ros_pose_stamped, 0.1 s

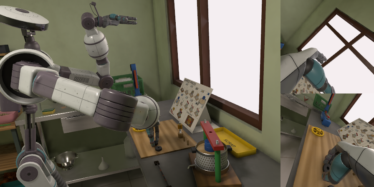R 570 -175 32, 1 0 -100, 62 79 0, 30, tips 21 28 153, 34 75 155, 9 82 155. L 610 95 721, 71 -68 -17, -69 -72 3, 119, tips 21 14 152, 30 -130 154, 6 -130 154. Base. Camera 109 -1245 631, 35 90 -26, 92 -38 -11
right_pose: {position: {x: 0.5703, y: -0.1751, z: 0.0323}, orientation: {x: 0.327, y: 0.945, z: 0.000, w: 0.004}}
right_gripper: {position: 0.0301}
right_thumb: {thumb_x: 0.0210, thumb_y: 0.0277, thumb_z: 0.1532}
right_index: {index_x: 0.0338, index_y: 0.0747, index_z: 0.1549}
right_middle: {middle_x: 0.0094, middle_y: 0.0816, middle_z: 0.1548}
left_pose: {position: {x: 0.6101, y: 0.0947, z: 0.7207}, orientation: {x: 0.713, y: -0.277, z: 0.594, w: 0.249}}
left_gripper: {position: 0.1190}
left_thumb: {thumb_x: 0.0214, thumb_y: 0.0135, thumb_z: 0.1519}
left_index: {index_x: 0.0299, index_y: -0.1296, index_z: 0.1536}
left_middle: {middle_x: 0.0058, middle_y: -0.1301, middle_z: 0.1545}
base: {forward: 0.0000, left: 0.0000, turn_left: 0.000}

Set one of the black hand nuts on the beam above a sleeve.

right_pose: {position: {x: 0.5703, y: -0.1751, z: 0.0433}, orientation: {x: 0.327, y: 0.945, z: 0.000, w: 0.004}}
right_gripper: {position: 0.0123}
right_thumb: {thumb_x: 0.0220, thumb_y: 0.0367, thumb_z: 0.1522}
right_index: {index_x: 0.0328, index_y: 0.0737, index_z: 0.1539}
right_middle: {middle_x: 0.0084, middle_y: 0.0776, middle_z: 0.1538}
left_pose: {position: {x: 0.6102, y: 0.0947, z: 0.7205}, orientation: {x: 0.713, y: -0.277, z: 0.593, w: 0.249}}
left_thumb: {thumb_x: 0.0213, thumb_y: 0.0135, thumb_z: 0.1519}
left_index: {index_x: 0.0299, index_y: -0.1295, index_z: 0.1536}
left_middle: {middle_x: 0.0058, middle_y: -0.1300, middle_z: 0.1545}
base: {forward: 0.0000, left: -0.0001, turn_left: 0.000}
